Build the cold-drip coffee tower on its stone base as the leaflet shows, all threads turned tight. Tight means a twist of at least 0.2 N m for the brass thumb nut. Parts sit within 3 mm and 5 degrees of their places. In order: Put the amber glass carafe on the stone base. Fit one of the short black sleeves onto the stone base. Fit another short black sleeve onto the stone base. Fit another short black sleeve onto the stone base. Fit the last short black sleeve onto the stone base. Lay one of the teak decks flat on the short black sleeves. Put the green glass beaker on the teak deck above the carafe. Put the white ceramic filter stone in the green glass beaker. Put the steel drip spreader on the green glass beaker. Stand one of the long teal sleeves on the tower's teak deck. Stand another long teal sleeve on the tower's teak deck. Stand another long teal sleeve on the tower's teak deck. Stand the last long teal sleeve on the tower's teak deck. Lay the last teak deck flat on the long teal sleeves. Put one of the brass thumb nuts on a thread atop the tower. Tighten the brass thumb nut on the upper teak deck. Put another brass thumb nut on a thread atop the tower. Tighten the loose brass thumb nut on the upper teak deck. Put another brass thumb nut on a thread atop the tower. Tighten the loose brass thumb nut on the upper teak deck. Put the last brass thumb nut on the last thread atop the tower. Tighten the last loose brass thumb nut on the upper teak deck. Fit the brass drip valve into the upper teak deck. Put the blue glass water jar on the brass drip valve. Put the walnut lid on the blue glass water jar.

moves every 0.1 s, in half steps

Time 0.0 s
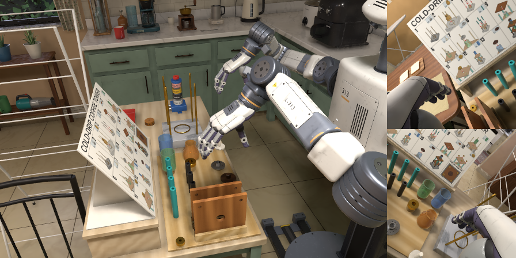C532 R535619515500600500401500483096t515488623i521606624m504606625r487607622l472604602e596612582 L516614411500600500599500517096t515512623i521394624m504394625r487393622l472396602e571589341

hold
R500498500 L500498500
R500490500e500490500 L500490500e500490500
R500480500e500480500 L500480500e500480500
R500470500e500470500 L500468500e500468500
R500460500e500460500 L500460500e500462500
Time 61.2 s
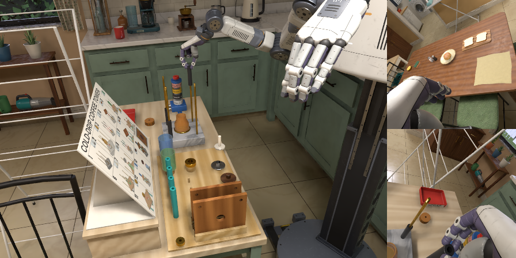C532 R492613564494600493410497545010t515535624i524559625m506560624r490543556l478542551e594597565 L549553371500600500577500564096t515512623i521394624m504394625r487393622l472396602e632528337

R503576505473490513500
R501576506473492513500
R500580504475490512500t501515495
R501586502482490508500
R501588502489488504500t502517494i498491497
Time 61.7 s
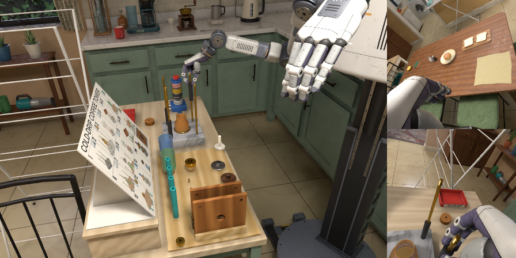C532 R492632565486595472407497537010t515535624i524559625m505560624r490543556l478542551e602603558 L549553371500600500577500564096t515512623i521394624m504394625r487393622l472396602e632528337

R500592500494488501500t502519493i497489496m501491497
R498592501497490502500t503521492i497488495m500490496
R499590498498490501500m500490496
R499580498500490500500
R500560500500492500500
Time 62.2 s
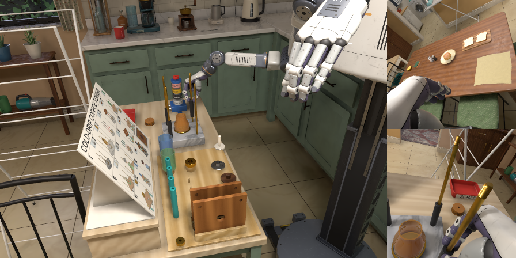C532 R492654565488594468404498528010t514535624i523560625m505560624r490543556l478542551e601607554 L549553371500600500577500564096t515512623i521394624m504394625r487393622l472396602e632528337

R500538500t502516494i498491496m500493497
R500520500498498501500t501505498i499497499m500497499
R499510498t500499500i500501500m500501500
Rt500497500i500503500m500503500
Rt500495500i500505500m500506500
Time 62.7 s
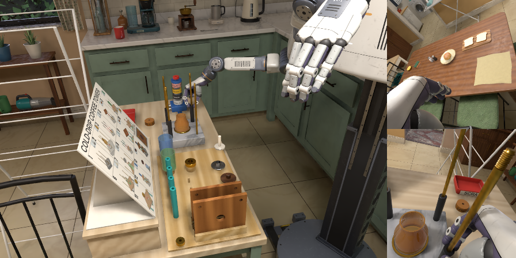C532 R492659565489594468404497526014t514533624i523561625m505561624r490543556l478542551e600608553 L549553371500600500577500564096t515512623i521394624m504394625r487393622l472396602e632528337

Rt500492500i500507500m500508501r500500503l500499504
Rt501494500i500505500m501505501r500499503l500499503
Rt501497500i500502500m501501500r500498507l501498505
R500482500m501499500r500499504l500500503
R500454500r500500504l500501503
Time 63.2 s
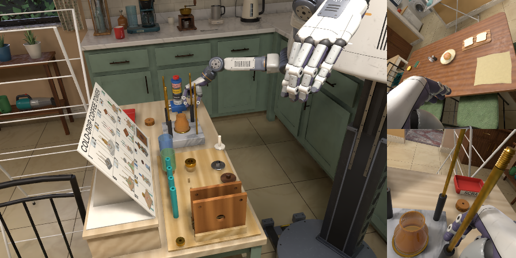C532 R492659565489594467404497526026t515526624i523567625m506567625r490541562l478540556e600607553 L549553371500600500577500564096t515512623i521394624m504394625r487393622l472396602e632528337

R500422500r500500502l500500502
R500398500r500500502
R500384500r500500502
R500378500r500500502l500500501
R500378500
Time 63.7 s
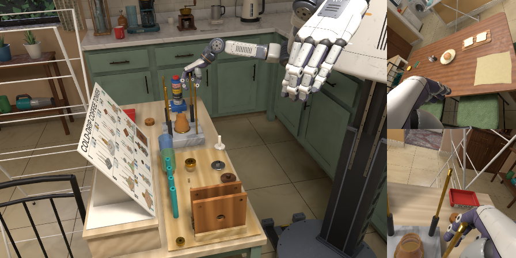C532 R492635565488594468404497526026t515526624i523567625m506567625r490541565l478540558e602601560 L549553371500600500577500564096t515512623i521394624m504394625r487393622l472396602e632528337

R500380500r500499501
R498396492l501499501
R496426481501498497500
R490458455503496498500t500502500m500499500
R482478420508494498500t501507499i500497500m500497499r500500498l500500499
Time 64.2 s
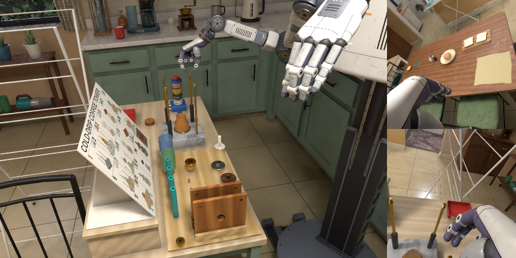C532 R492614563489594468403498526026t515526624i523567625m506567625r490540566l479539559e598595566 L549553371500600500577500564096t515512623i521394624m504394625r487393622l472396602e632528337

R478492390510490497500t500503500i500499500m500499500r500500499l501500500
R479500378510488497500t500507498i500496499m500496499r500501498l500500499
R483506378510486497500t499497501i500501501m500501501r500500501l500500501
R486512379511484498500i500501501
R489516380511482498500
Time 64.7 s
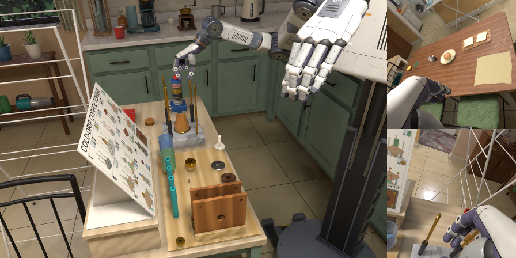C532 R487613533494597476401498515021t515529624i523566626m507565625r490540566l479539559e588595566 L549553371500600500577500564096t515512623i521394624m504394625r487393622l472396602e632528337

R493522379511482498500
R493524379511480498500
R496526380509480499500
R499530381509478499500
R501534382509476499500e432496479
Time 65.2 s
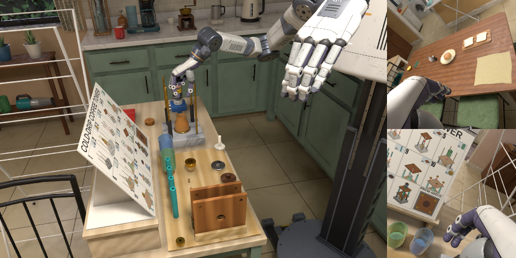C532 R486619504499599485400498499023t515528625i523566626m506566625r490540566l479539560e574596563 L549553371500600500577500564096t515512623i521394624m504394625r487393622l472396602e632528337

R501536382509474499500
R503538385509476499500
R506542386507476500500
R508544385507474500500
R510546386505472501500
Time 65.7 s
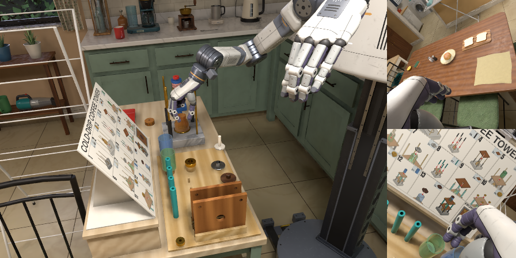C532 R487629476501600492402500478023t515528625i523566626m507566625r490540566l479539560e558597553 L549553371500600500577500564096t515512623i521394624m504394625r487393622l472396602e632528337

R511548387506472503500
R513552391505472501500
R514556393505472501500
R517558393504472502500
R518560395504472502500
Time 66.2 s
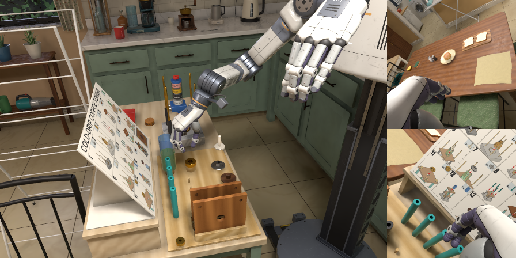C532 R490642450501600498410500455023t515528625i523566626m506566625r490540566l479539560e551606535 L549553371500600500577500564096t515512623i521394624m504394625r487393622l472396602e632528337

R520564399503474501500
R519568401503474501500
R519568413501476502500
R516560435499480503500
R512546461498486501500
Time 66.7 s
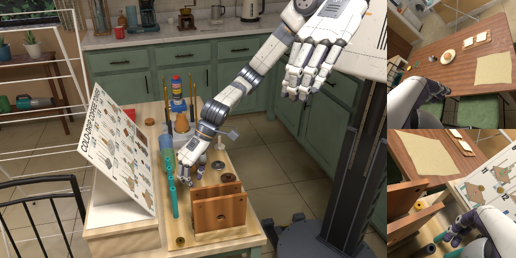C532 R494656429500600501421501439023t515528625i523566626m507566625r490540566l479539560e550612518 L549553371500600500577500564096t515512623i521394624m504394625r487393622l472396602e632528337

R504524484
hold
hold
hold
R498514501
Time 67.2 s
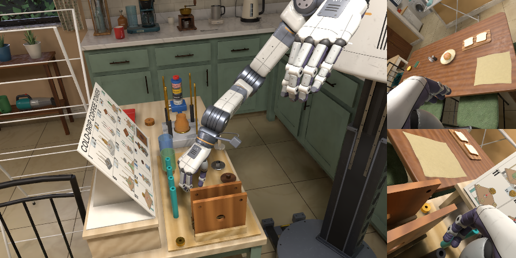C532 R495661426500600500424500435023t515528625i523566626m507566625r490540566l479539560e550612516 L549553371500600500577500564096t515512623i521394624m504394625r487393622l472396602e632528337

R498528501t500506500i500494500m500495500
R500536500502502499500
R500532500t500506500i500493500m500494500
R500522500t500505500i500493500m500494500
Rt500502499i500498499m500499499
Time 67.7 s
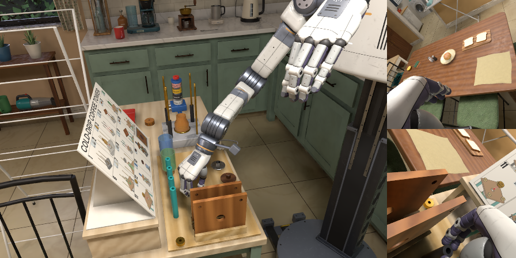C532 R495667426500600500423500436012t515532625i524559626m507560626r490540566l479539560e552613515 L549553371500600500577500564096t515512623i521394624m504394625r487393622l472396602e632528337

Rt501510497i499495498m500496498r500500499l500500499
Rt502519493i498492496m499493496r500500497l501500497
Rt503524491i498489496m499490496
R500488500t503522491r500500497l501501497
R500464500i498488496m500490496r500500497l501500498
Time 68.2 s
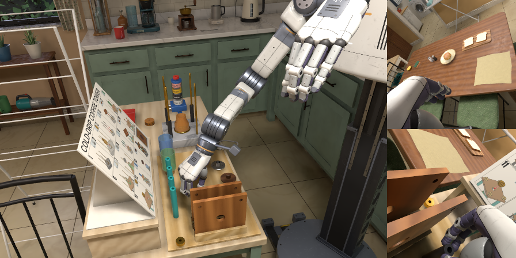C532 R495667426500600500423501436009t515535624i524559626m506560625r490540563l479539557e552613515 L549553371500600500577500564096t515512623i521394624m504394625r487393622l472396602e632528337

R500438500r500500497l500500498
R499420503m500489495r500500497l500500498
R499408514500502500500
R494400534500504500500i497487495r500501497l500501498
R492404558500506500500
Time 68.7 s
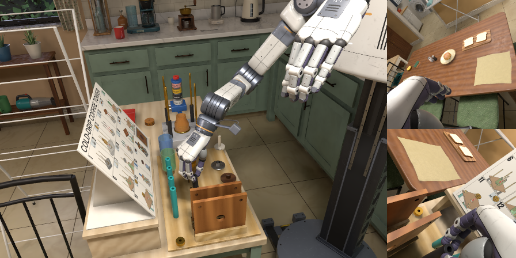C532 R495648428500600500422500437009t515536624i524559626m507560625r491540559l479540553e548610519 L549553371500600500577500564096t515512623i521394624m504394625r487393622l472396602e632528337

R488414580502506499500
R490428596502508499500t503520492r499501499l500501498e489456585
R491436604500508500500
R492444611500508500500
R493448612502508499500r500501499
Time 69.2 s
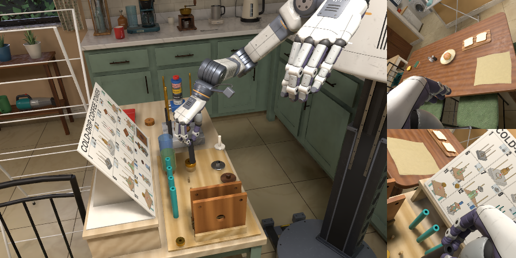C532 R492630451499600500418500442009t515535624i524559626m507560625r490541557l478541551e546599540 L549553371500600500577500564096t515512623i521394624m504394625r487393622l472396602e632528337

R496450610502508499500
R497450612502508499500
R499450611500508500500e541440587
R500452613500508500500e554456575
R503452614500508500500e569476560
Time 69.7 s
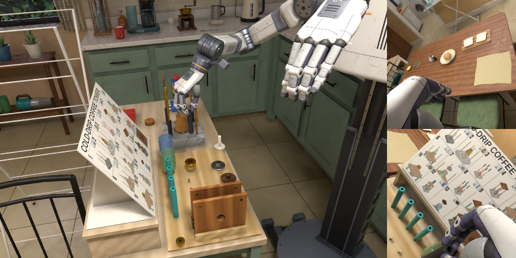C532 R492618478500600500415500448009t515535624i524559626m507560625r490542556l478541551e555585562 L549553371500600500577500564096t515512623i521394624m504394625r487393622l472396602e632528337

R503452614502508499500
R506452614502508499500
R506452614502508499500
R507452613500508500500
R509450612500508500500
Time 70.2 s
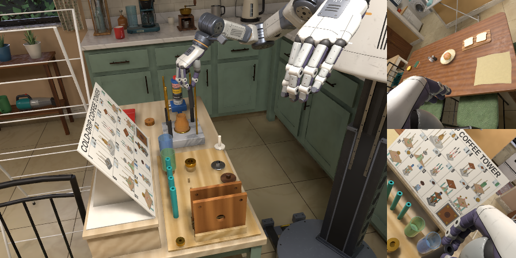C532 R493606506500600500412500453009t515535624i524559626m507560625r490542556l478541551e572585570 L549553371500600500577500564096t515512623i521394624m504394625r487393622l472396602e632528337

R512450613
R514450612501504497500
R514458605501504497500
R513470587500504500500
R509484560500504500500
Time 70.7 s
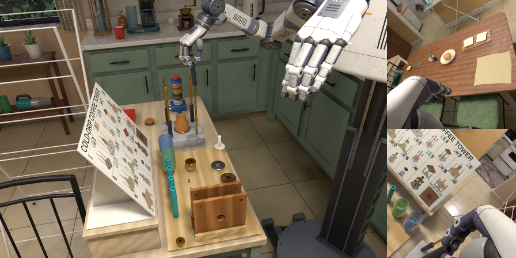C532 R497596531500600500410500457009t515535624i524559626m507560625r490542556l478541551e584586572 L549553371500600500577500564096t515512623i521394624m504394625r487393622l472396602e632528337

R505492529
hold
hold
hold
R500502500
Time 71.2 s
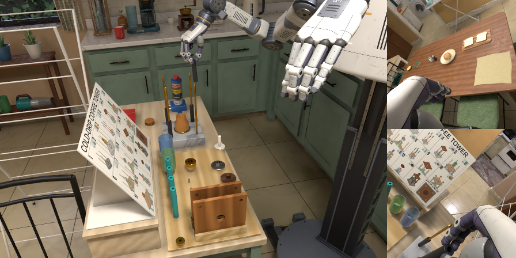C532 R497595535501600500409501458009t515535624i524559626m507560625r490542556l478541551e585586572 L549553371500600500577500564096t515512623i521394624m504394625r487393622l472396602e632528337

R500506500500500504500
R501510502500500512500
R503512501498500513500
R502512499
R502514499
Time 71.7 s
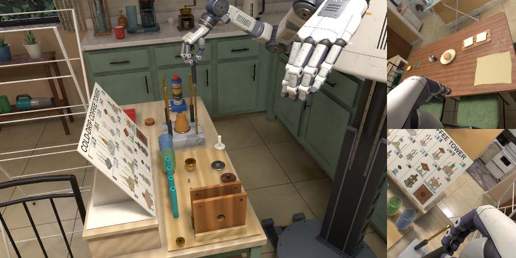C532 R497597535494600499409495458009t515535624i524559626m507560625r490542556l478541551e589589570 L549553371500600500577500564096t515512623i521394624m504394625r487393622l472396602e632528337

R500514500500502500500
R500514500500512500500
R500512500500524500500
R500512500500532500500
R501512497500536500500
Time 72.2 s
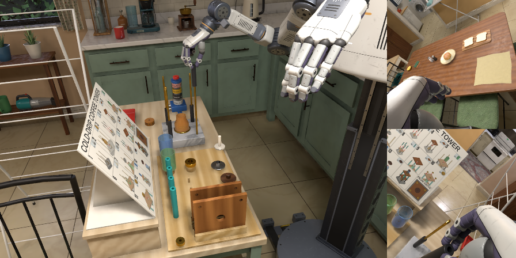C532 R497600535494600500405494470009t515535624i524559626m507560625r490542556l478541551e591591569 L549553371500600500577500564096t515512623i521394624m504394625r487393622l472396602e632528337

R499510498500528500500
R500506500500514500500
hold
hold
R500500500
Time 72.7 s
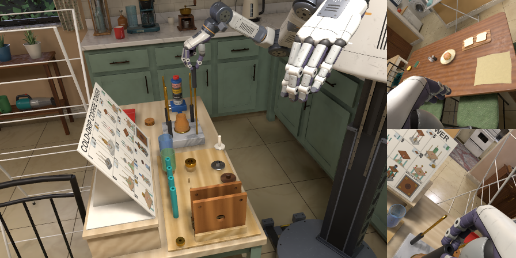C532 R497601535494600501402494482009t515535624i524559626m507560625r490542556l478541551e591593568 L549553371500600500577500564096t515512623i521394624m504394625r487393622l472396602e632528337

R500506500
R500528500497500499500
R500552500492500498500t503520493r500501499
R499570503482500497500
R500576504475500496500e535526477
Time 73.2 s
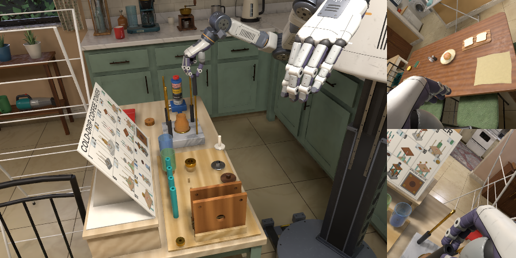C532 R497612535496600493402495483009t515535624i524559626m507559625r490543556l478541551e595596565 L549553371500600500577500564096t515512623i521394624m504394625r487393622l472396602e632528337

R500576507470500496500
R501576506469498495500
R499578505469498495500
R499580505472500495500
R499586503480500498500
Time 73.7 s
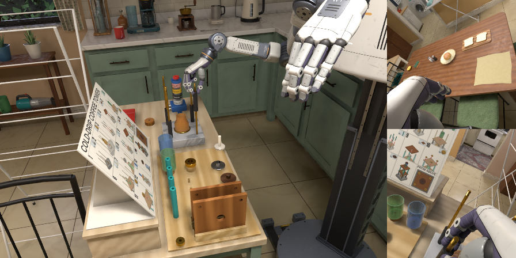C532 R497631536500595469402495483010t515535624i524559626m507559625r490543556l478541551e601602559 L549553371500600500577500564096t515512623i521394624m504394625r487393622l472396602e632528337

R501588502488500500500
R500592500
R500590500
R500588500
R502580499
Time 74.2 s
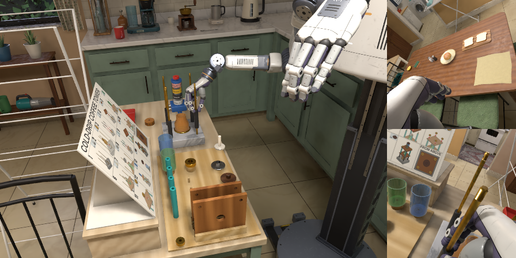C532 R497650536500594466402494483010t515535624i524559626m507559625r490543556l478541551e602608553 L549553371500600500577500564096t515512623i521394624m504394625r487393622l472396602e632528337

R502560499
R502538499t502515495i498491496m499493496
R500518500t501504499i500497499m500498499
Rt500499500i500501500m500501500
Rt500496500i500503500m501503501
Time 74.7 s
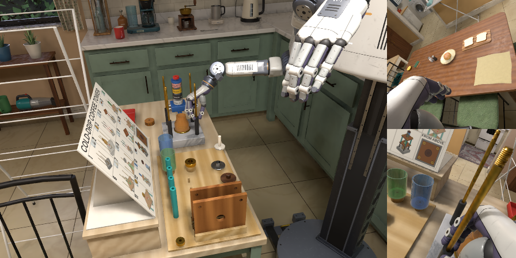C532 R498659536500594466402494483013t515533624i524560626m506560624r490543556l478541551e602610550 L549553371500600500577500564096t515512623i521394624m504394625r487393622l472396602e632528337

Rt500495500i500506500m500506501r500500501
Rt500492500i500508500m500509501r500499502l501498503
Rt500495500r500498506l500498505
Ri500503500m500502500r500499504l500499504
R500480500i500500499r500499506l500499505
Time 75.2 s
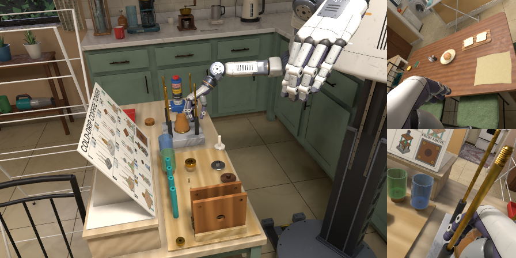C532 R498659536500594466402494483028t515526624i524568626m506569626r490541561l478540555e602610550 L549553371500600500577500564096t515512623i521394624m504394625r487393622l472396602e632528337

R500452500r500499505
R500418500i500499500l501500503
R500394500
R500380500r500500501l500500501
R500378500l500500501
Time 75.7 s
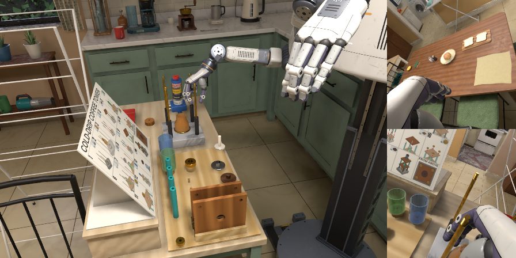C532 R498637536500594466402494484027t515526624i524567626m506568625r490540566l479539559e602605556 L549553371500600500577500564096t515512623i521394624m504394625r487393622l472396602e632528337

R500380500
R500382500
R500404493497502499500
R503438482t500499500i500502500m500501500e486494508
R508478454496506498500t500487500i500514500m500513500
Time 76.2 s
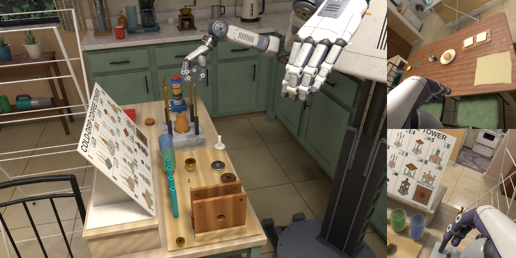C532 R498615533500594465401494485029t515525624i524568626m506569625r490540566l479539560e599599563 L549553371500600500577500564096t515512623i521394624m504394625r487393622l472396602e632528337

R513506421495512499500t500475500i500525500m500523500
R515528397492516498500i500522500m500522500
R516536387487516498500
R512542385485514497500t500495500
R510546386481510499500
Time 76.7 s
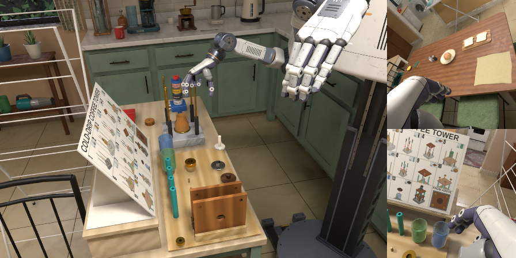C532 R501622508497590457400495497078t515500624i524593626m506593626r490540566l479539560e601608553 L549553371500600500577500564096t515512623i521394624m504394625r487393622l472396602e632528337

R506548390478508499500
R506550393476506498500
R503554392474506499500
R501556393472504500500e514520455
R501558393469500499500e503506485
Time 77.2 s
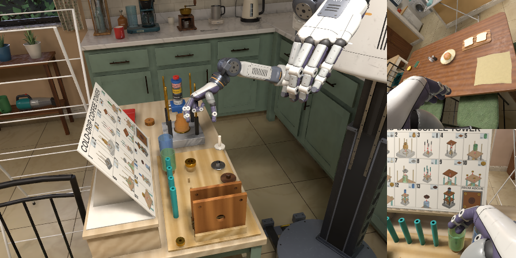C532 R502634481495579439400496503078t515500625i524593626m506593626r490540566l479539560e604617537 L549553371500600500577500564096t515512623i521394624m504394625r487393622l472396602e632528337

R500562399467498498500e496504493
R498566400464498498500e484506493
R496568401462496499500
R493568400462492499500
R490568402461490500500
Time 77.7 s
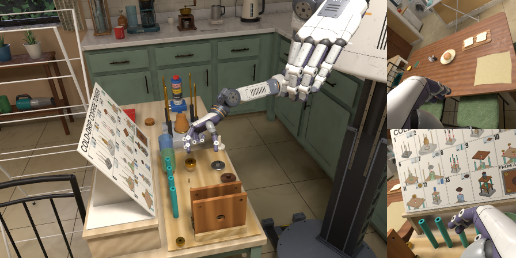C532 R502647457499560420400498500078t515500625i524593626m506593626r490540566l479539560e600619534 L549553371500600500577500564096t515512623i521394624m504394625r487393622l472396602e632528337

R489566409462490499500
R488562426468492497500e435506484
R486558436472492495500e459520445
R485560430469490495500
R485564418465486495500
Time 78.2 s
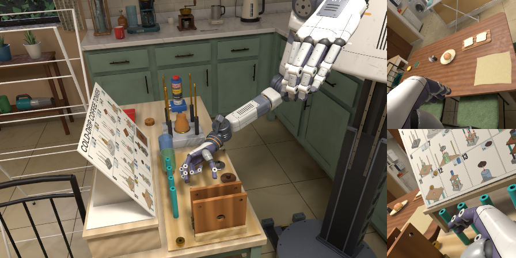C532 R499662438508535407400500492078t515500625i524593626m506593626r490540566l479539560e588623523 L549553371500600500577500564096t515512623i521394624m504394625r487393622l472396602e632528337

R488558415468486497500
R490544427474488499500
R495528455485492497500
R499512482
hold
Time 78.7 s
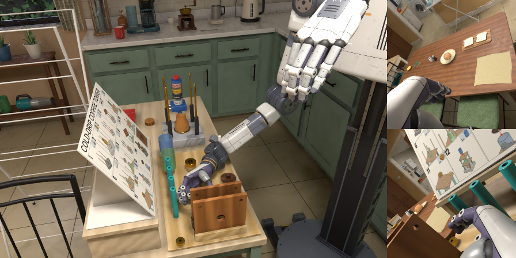C532 R498670423517516403401500483078t515500625i524593626m506593626r490540566l479539560e579625500 L549553371500600500577500564096t515512623i521394624m504394625r487393622l472396602e632528337

hold
hold
R502504483
R504506467t500504500i500497500m500495500
R507504457
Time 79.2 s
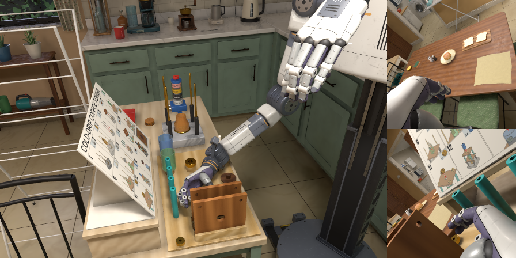C532 R498671419517516403401500483074t515502625i524591626m506590626r490540566l479539560e579625499 L549553371500600500577500564096t515512623i521394624m504394625r487393622l472396602e632528337

R508502461t500504500i500497500m500495500
R506500474t500504500i500497500m500495500
Rt500504500i500496500m500495500
Rt500504500m500495500
Rt500504500i500496500m500501500
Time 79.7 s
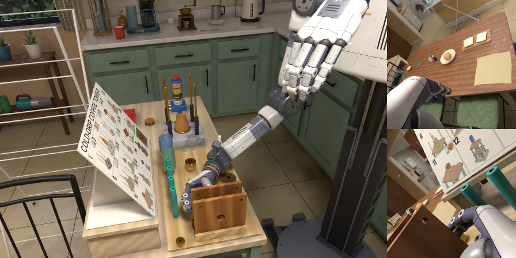C532 R499671414517517403401500483064t515507625i524587626m506584626r490540566l479539560e579625495 L549553371500600500577500564096t515512623i521394624m504394625r487393622l472396602e632528337

Rt500499500i500496500
Ri500496500
Rt500501500i500501500m500499500
Rt500510500i499497500m500494499r500500499l500500499
Rt501520498i499493499m500490498r500500497l500500497
R500488500t501524497i499489499m500489498l501500497
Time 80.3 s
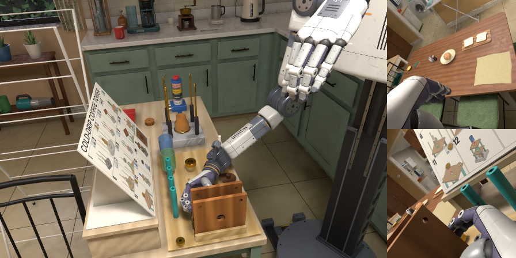C532 R499671414517517403401500483060t515509625i523584626m506584625r490540565l479539558e579625495 L549553371500600500577500564096t515512623i521394624m504394625r487393622l472396602e632528337

R500464500r500500497
R497440499t502524497i499487499m499487498r500500497l501501498
R500426500t504523497m499486498l500500498
R495416507505498501500r500500497l500500498e494496575
R489408518513496502500t505524497r500500497l500500498e464484610
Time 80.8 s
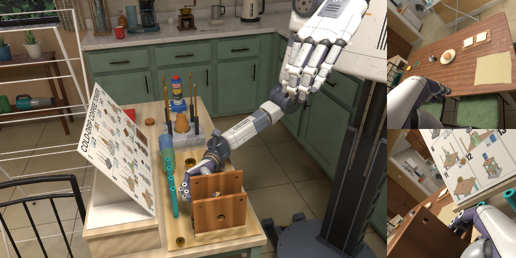C532 R499657415517518403401500483058t514510624i523583625m506583625r490540560l479539555e582625504 L549553371500600500577500564096t515512623i521394624m504394625r487393622l472396602e632528337

R479400535521496504500e427462641
R473402553526496506500r500501498l500501498e414444644
R464404569531496505500e421436624
R461412577533496504500
R457418582535498505500t502525497m500488498r499501499l500501499
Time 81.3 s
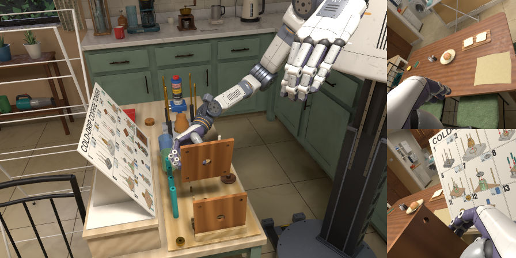C532 R492635428519540410402499479058t515510625i523583625m506583625r491541558l479541552e565613534 L549553371500600500577500564096t515512623i521394624m504394625r487393622l472396602e632528337

R457424587537498509500
R458430591539498508500
R460436595539498508500r500501499
R460438599540498509500
R462442598540498509500
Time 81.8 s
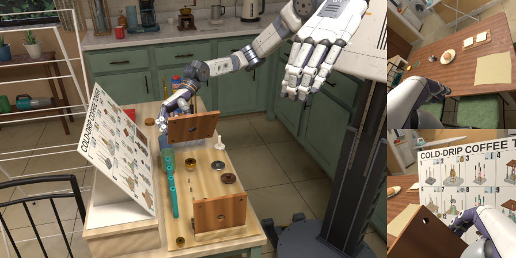C532 R482620451516568429402499478058t514510625i523583625m506583625r490542556l478541551e556598551 L549553371500600500577500564096t515512623i521394624m504394625r487393622l472396602e632528337

R464446602540498509500
R466452602539498508500
R467454604540500509500
R470458605539500508500
R472464608537500509500
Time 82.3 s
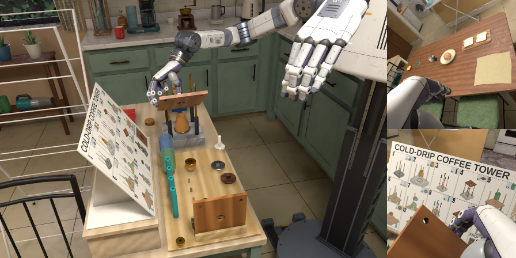C532 R474610475510587452403499477058t514510625i523583625m506583625r490542556l478541551e551579563 L549553371500600500577500564096t515512623i521394624m504394625r487393622l472396602e632528337

R476470611537500509500
R477476612537502509500
R481480612534502508500
R483486616534502506500
R488494615532504507500
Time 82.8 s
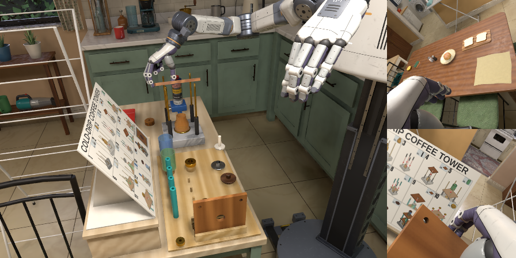C532 R468604506503598483402499478058t515510625i523583625m506583625r490542556l478541551e555573569 L549553371500600500577500564096t515512623i521394624m504394625r487393622l472396602e632528337

R491500616532504507500
R495510616529504506500
R501520615528504505500
R505532610525504504500e543508515
R510542594524504505500
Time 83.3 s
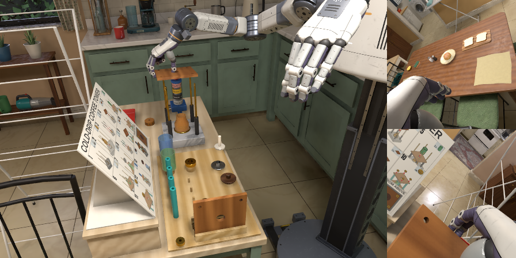C532 R467607535498600506402499481058t515510625i523583625m506583625r490542556l478541551e564576572 L549553371500600500577500564096t515512623i521394624m504394625r487393622l472396602e632528337

R508550567518504503500
R508542537513504502500
R504524516507502500500
hold
hold
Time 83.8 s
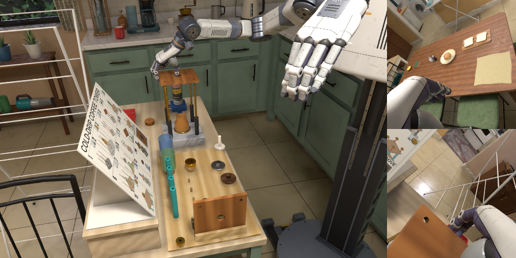C532 R468615545496599516401499483058t516510625i523583625m506583625r490542556l478541551e570578573 L549553371500600500577500564096t515512623i521394624m504394625r487393622l472396602e632528337

R499498498
hold
R500504500502500499500
R502508499505498497500
R501512497505498497500t500524496i500488499r500501499
